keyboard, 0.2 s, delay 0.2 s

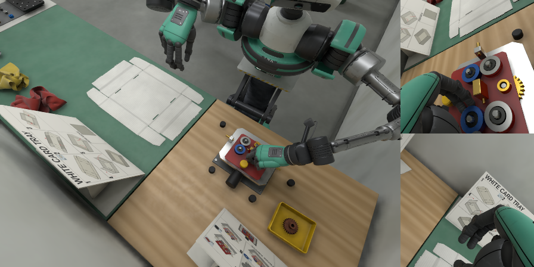R -38 407 463, 0 100 0, -54 0 -84, 23, tips 15 28 124, 24 66 126, 6 66 125, -10 40 66, -21 39 60. L 231 669 263, 0 100 0, 96 0 -29, 33, tips 15 -22 124, 24 -70 126, 6 -69 125, -10 -42 56, -22 -42 51. Base. Camera 766, 2 87 49, 100 -3 0

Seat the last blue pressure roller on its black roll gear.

L> r1 z5 thumb -1 16 3 index 1 -10 2 middle 0 -8 2
